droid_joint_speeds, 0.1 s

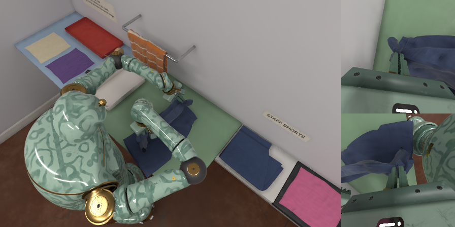R joints 104 9 -82 119 136 -108 35, 295 31 256, -5 8 -100, -94 -34 2, 7. L joints 84 44 -79 109 84 -88 23, 561 159 184, 48 -15 -86, -83 -39 -40, 3. Torso joints 318. Base. Camera 236 -401 1129, 21 46 -86, 91 -42 -1

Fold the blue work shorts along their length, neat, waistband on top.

[0.06, -0.27, 0.06, -0.26, 0.05, 0.08, -0.01, 0.96, -0.04, 0.26, 0.07, 0.21, -0.11, 0.10, -0.12, 0.95, 0.000, 0.000, 0.000, 0.00]
